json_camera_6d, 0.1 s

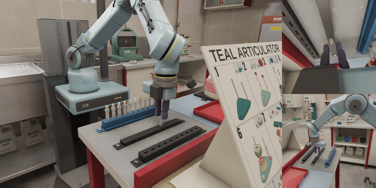R 66 60 550, -1 95 32, -61 -26 75, 17. Base. Camera 283, 1 -95 -32
{"arm": {"position": [0.066, 0.060, 0.550], "rotation": [-0.793, 0.188, -0.580, -0.610, -0.256, 0.750], "gripper": 0.017}, "base": [0.000, 0.000, 0.000]}

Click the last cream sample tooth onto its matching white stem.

{"arm": {"position": [0.066, 0.064, 0.551], "rotation": [-0.793, 0.187, -0.580, -0.609, -0.254, 0.751], "gripper": 0.017}, "base": [0.000, 0.000, 0.000]}
